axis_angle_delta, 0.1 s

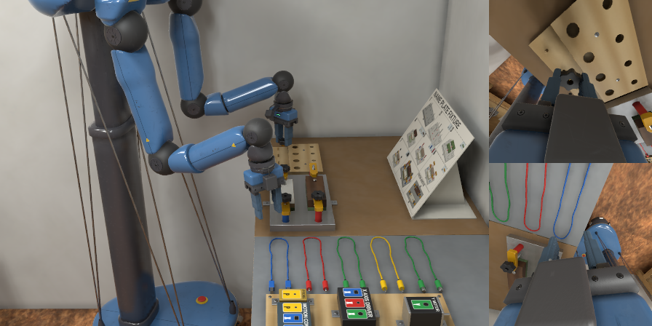R 477 -293 137, 11 -3 -99, -74 -67 -6, 47. L 383 311 72, 1 1 -100, 85 -52 0, 35. Base. Camera 830 -1653 964, -26 86 -44, 96 28 -3

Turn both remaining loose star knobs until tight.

right position: 0.1 1.4 0.0; rotation: -0.10 0.07 0.99 17.1
left position: 2.1 -3.2 0.9; rotation: -0.08 0.01 1.00 8.5; gripper: 2.3
base: 0.0 0.0 0.0
